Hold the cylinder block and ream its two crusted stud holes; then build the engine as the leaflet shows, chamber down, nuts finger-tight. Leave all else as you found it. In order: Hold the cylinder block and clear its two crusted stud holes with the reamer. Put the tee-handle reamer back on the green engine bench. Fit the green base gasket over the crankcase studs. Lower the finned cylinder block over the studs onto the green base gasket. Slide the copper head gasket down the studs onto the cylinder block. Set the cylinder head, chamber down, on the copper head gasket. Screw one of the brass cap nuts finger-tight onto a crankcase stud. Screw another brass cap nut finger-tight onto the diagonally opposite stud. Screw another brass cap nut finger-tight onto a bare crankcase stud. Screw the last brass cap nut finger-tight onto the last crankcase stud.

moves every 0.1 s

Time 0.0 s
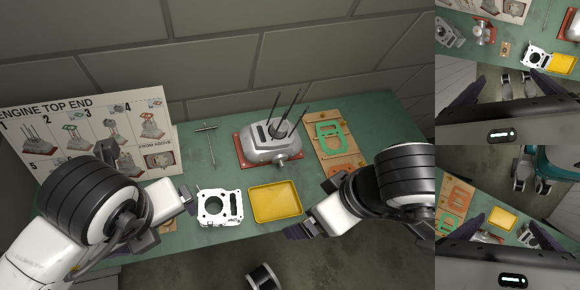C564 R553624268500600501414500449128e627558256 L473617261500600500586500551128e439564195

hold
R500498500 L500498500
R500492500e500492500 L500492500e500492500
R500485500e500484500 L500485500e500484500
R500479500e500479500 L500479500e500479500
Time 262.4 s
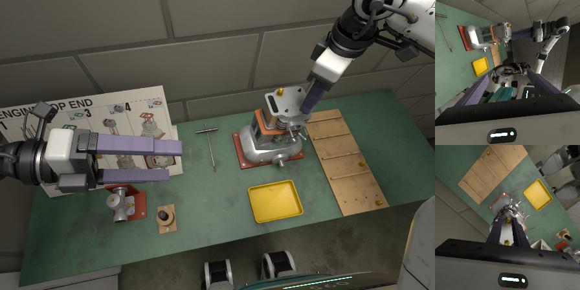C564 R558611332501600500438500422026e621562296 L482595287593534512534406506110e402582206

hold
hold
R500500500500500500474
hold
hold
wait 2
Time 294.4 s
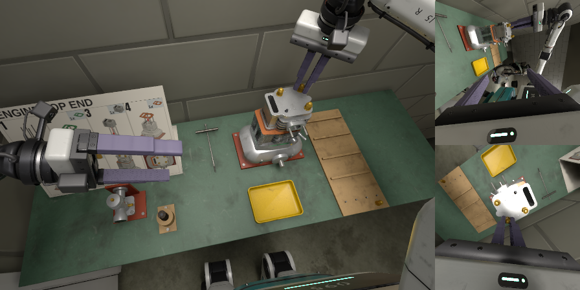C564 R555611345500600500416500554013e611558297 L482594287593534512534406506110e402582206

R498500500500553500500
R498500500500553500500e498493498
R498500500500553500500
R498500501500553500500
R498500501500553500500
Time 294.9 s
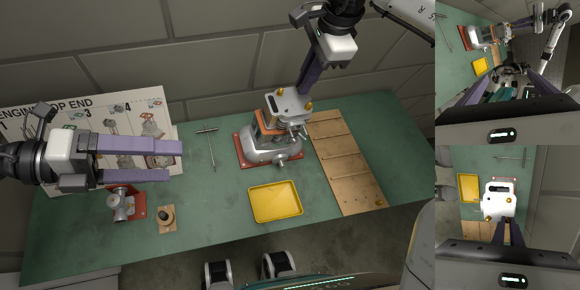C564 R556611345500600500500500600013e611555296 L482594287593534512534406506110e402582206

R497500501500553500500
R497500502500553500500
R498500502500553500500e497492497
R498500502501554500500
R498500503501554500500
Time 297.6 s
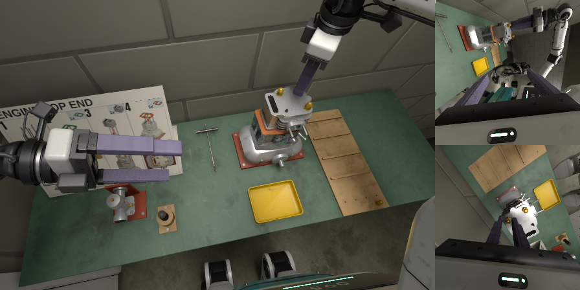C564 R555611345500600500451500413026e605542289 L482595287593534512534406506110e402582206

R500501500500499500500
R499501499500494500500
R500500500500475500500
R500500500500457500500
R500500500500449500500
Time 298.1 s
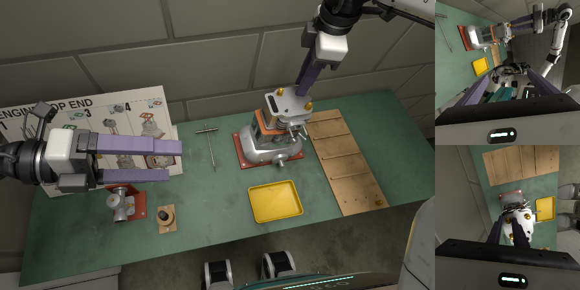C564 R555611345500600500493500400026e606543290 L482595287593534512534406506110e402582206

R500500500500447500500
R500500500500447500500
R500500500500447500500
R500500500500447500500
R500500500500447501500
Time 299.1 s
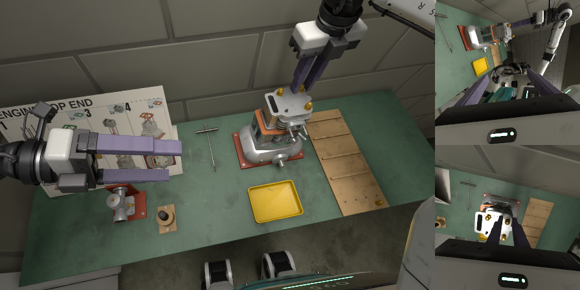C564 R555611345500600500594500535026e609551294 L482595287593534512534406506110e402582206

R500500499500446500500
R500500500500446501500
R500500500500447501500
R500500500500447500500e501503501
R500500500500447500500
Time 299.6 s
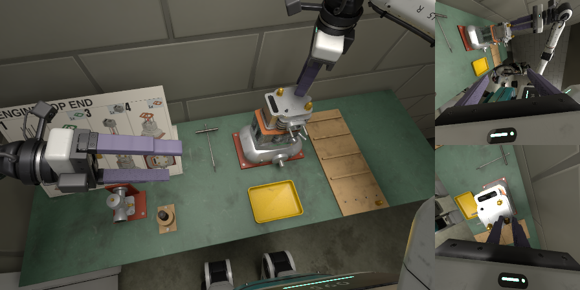C564 R555611345500600500521500598026e610554295 L482594287593534512534406506110e402582206

R500500500500447500500
R500501500500447500500
R500500500500447500500
R500500500500447500500
R500500500500447500500
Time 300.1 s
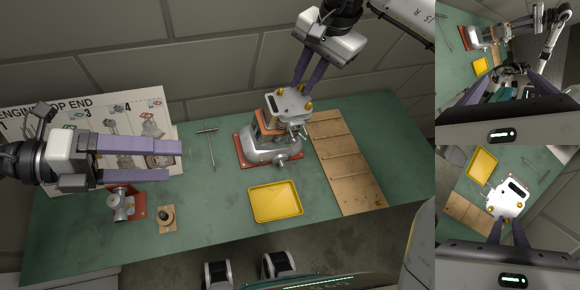C564 R555611345500600500429500571026e611558297 L482595287593534512534406506110e402582206

R500500500500447500500e499502501
R500500500500447500500
R500500500500447500500
R500500500500447500500
R500500500500447500500
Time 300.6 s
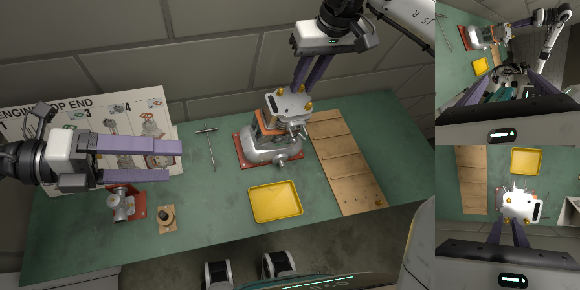C564 R555611345500600500402500479026e611560297 L482595287593534512534406506110e402582206

R500500500500447500500
R500500500500452500500
R500500500500471500500
hold
hold
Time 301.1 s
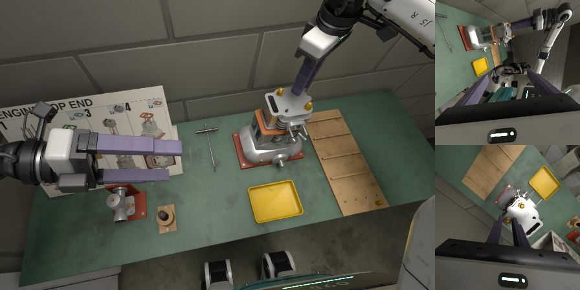C564 R555611345500600500428500431026e611561298 L482595287593534512534406506110e402582206

R500500500500500500474
hold
hold
hold
hold
hold
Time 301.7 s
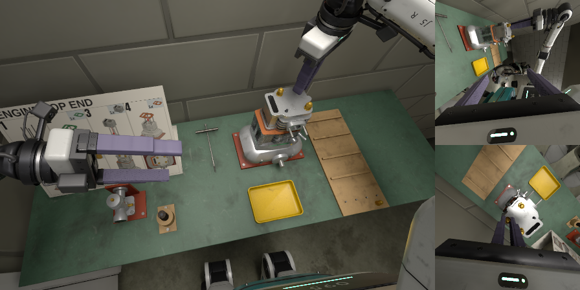C564 R555611345500600500428500430013e611561298 L482595287593534512534406506110e402582206

hold
R500500500500514500500e499494499
R500500500500535500500
R500500500500549500500
R500500500500553500500
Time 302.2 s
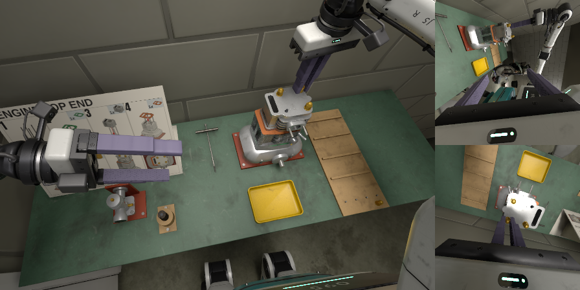C564 R555611345500600500403500478013e611560297 L482595287593534512534406506110e402582206

R500500500500553500500
R499500500500553500500
R499500500500553500500
R499500500500553500500
R499500500500553500500
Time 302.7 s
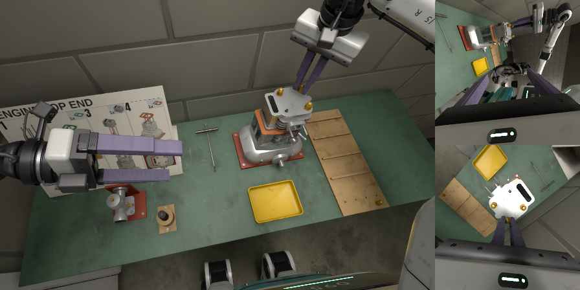C564 R555611345500600500428500570013e611558297 L482595287593534512534406506110e402582206

R498500500500553500500e498493498
R498500500500553500500
R498500501500553500500
R498500501500553500500
R498500501500553500500
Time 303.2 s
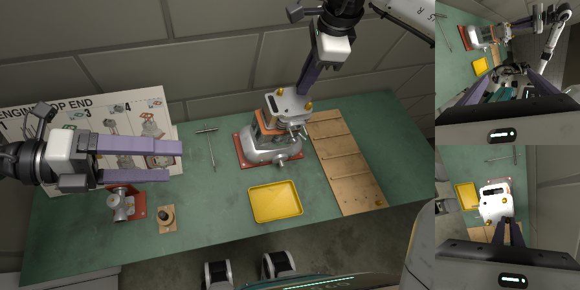C564 R556611345500600500520500598013e611555296 L482594287593534512534406506110e402582206

R498500501500553500500e497493498
R498500502500553500500
R498500502500553500500
R498500502501553500500
R498500503501553500500
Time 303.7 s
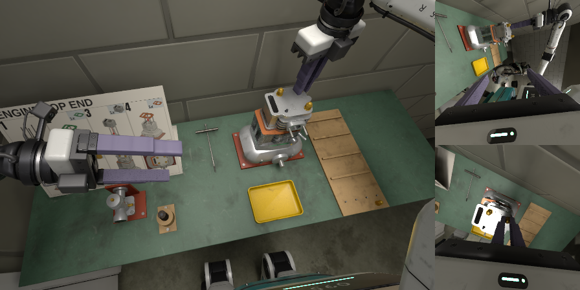C564 R555611344500600499593500537013e610552295 L482594287593534512534406506110e402582206

R498500503501554500500e497492496
R499500503501554500500
R499500503501553500500
R499500503501553500500
R499500503500553499500
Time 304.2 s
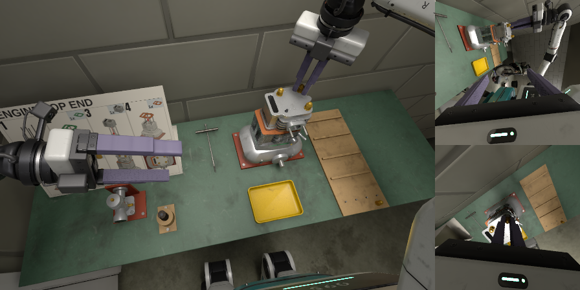C564 R555611344499600500581500442013e609549293 L482594287593534513534406506110e402582206

R500500503500553499500
R500500503501553499500e496490495
R500500502501554499500
R500500502501554499500
R500500502500553499500
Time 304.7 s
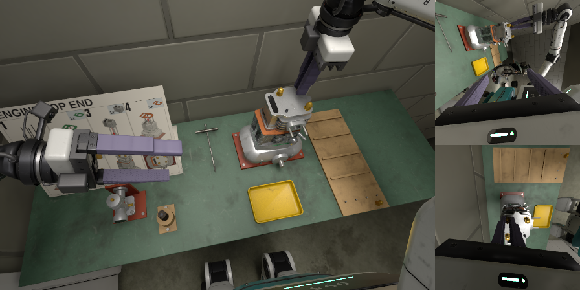C564 R555611345499600500495500400013e607545291 L482594287593534512534406506110e402582206

R501500502500553499500
R501500502500539499500
R501500501500518499500
hold
hold
R500500501500500500513
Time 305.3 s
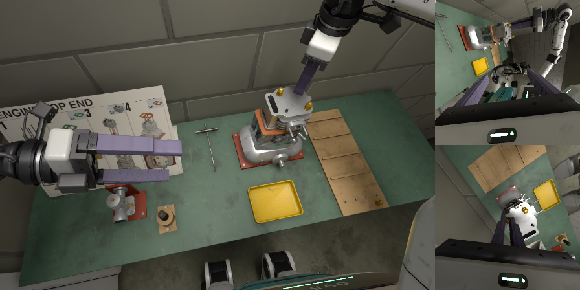C564 R555611345500600500451500413013e606543290 L482595287593534512534406506110e402582206

hold
hold
hold
R500500500500494500500
R500500500500475500500
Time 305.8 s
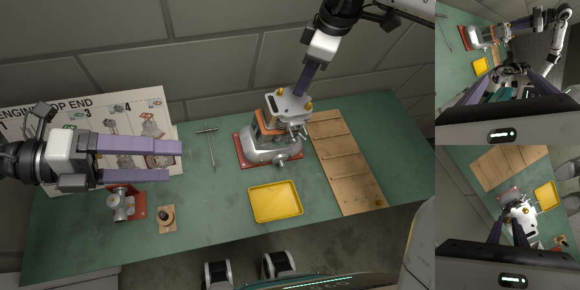C564 R555611345500600500459500409026e606543290 L482595287593534512534406506110e402582206

R500501500500457500500
R500501500500449500500e503505503
R500500500500447500500
R500500499500447500500
R500500500500447500500
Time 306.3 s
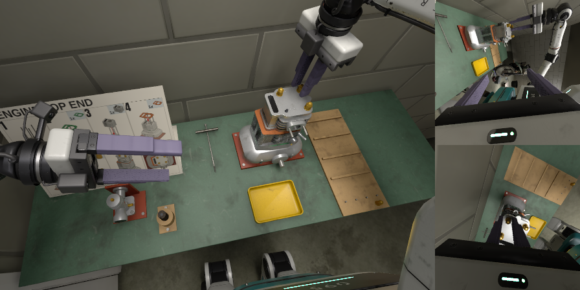C564 R555612345500600500551500414026e608546292 L482595287593534512534406506110e402582206

R500500500500447500500
R500500500500447500500
R500500500500447501500
R500500500500447501500
R500500500500447500500e501504501
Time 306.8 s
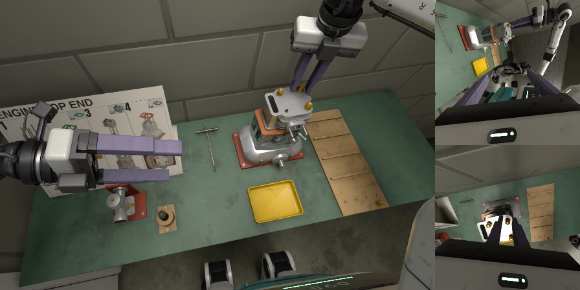C564 R555611345500600500600500496026e609551294 L482595287593534512534406506110e402582206

R500500500500446500500
R500500500500446500500
R500501500500447500500
R500500500500447500500
R500500500500447501500
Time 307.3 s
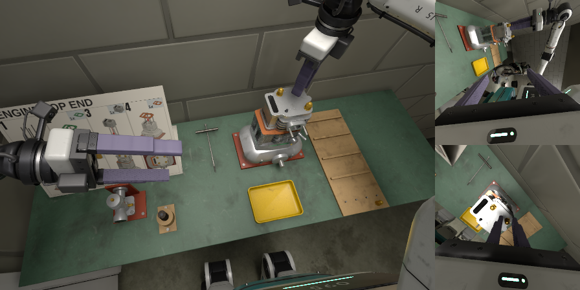C564 R555611345500600500557500582026e610554295 L482595287593534512534406506110e402582206

R500500500500447501500
R500500500500447500500e500502501
R500500500500447500500
R500500500500447500500
R500501500500447500500
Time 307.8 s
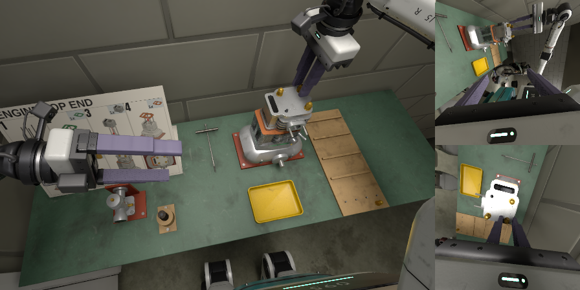C564 R555611345500600500462500593026e611556296 L482595287593534512534406506110e402582206

R500500500500447500500
R500500500500447500500
R500500500500447500500
R500500500500447500500
R500500500500447500500e500501500
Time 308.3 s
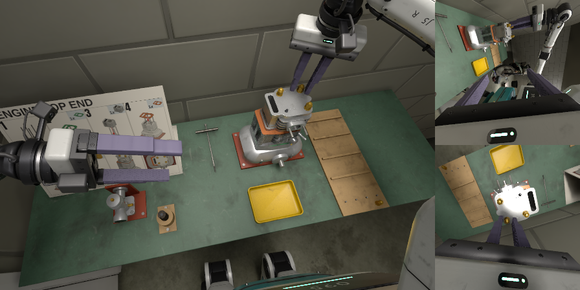C564 R555612345500600500402500519026e611559297 L482595287593534512534406506110e402582206

R500500500500447500500
R500499500500447500500
R500500500500447500500
R500500500500452500500
R500501500500471500500
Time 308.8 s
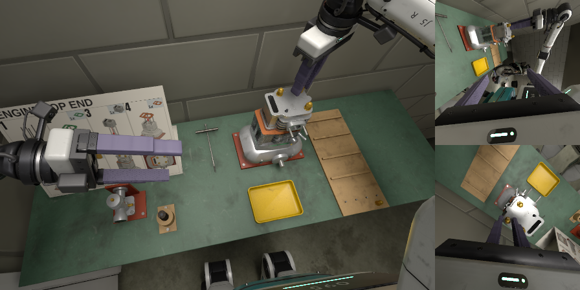C564 R555611345500600500426500433026e611561298 L482595287593534512534406506110e402582206

R500500500500490500500
R500500500
hold
R500500500500500500474
hold
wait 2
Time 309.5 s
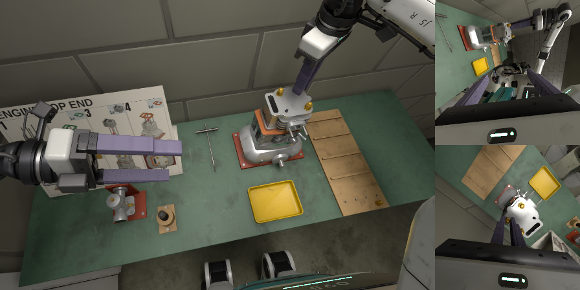C564 R555611345500600500428500430013e611561298 L482595287593534512534406506110e402582206

hold
hold
R500500500500505500500
R500500500500525500500
R500500500500544500500
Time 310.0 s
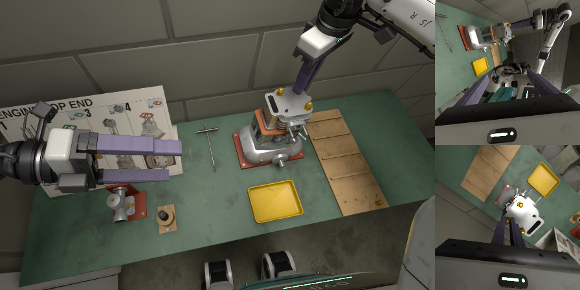C564 R555611345500600500418500443013e611561298 L482595287593534512534406506110e402582206

R500500500500551500500
R500500500500553500500e500493498
R500500500500553500500
R499500500500553500500
R499500500500553500500
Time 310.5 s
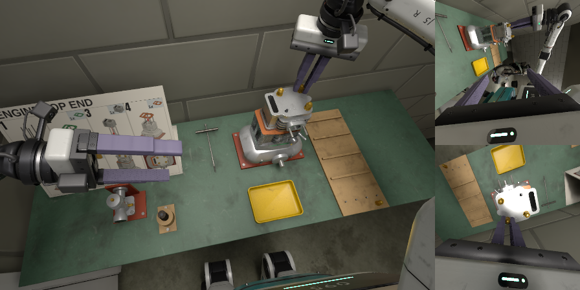C564 R555611345500600500407500536013e611559297 L482595287593534512534406506110e402582206

R499500500500553500500
R498500500500553500500
R498500500500553500500
R498500500500553500500e497493498
R498500501500553500500
